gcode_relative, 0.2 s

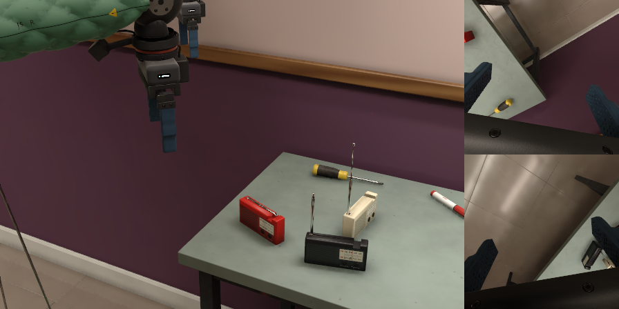R 511 -743 476, 0 0 -100, 0 100 0, 110. L 694 -89 400, 0 0 -100, 0 100 0, 110. Camera 377 -1641 886, 24 86 -45, 96 -27 -2

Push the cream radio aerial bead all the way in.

T2 G91 G1 X-0.3 Y-0.2 Z-0.5
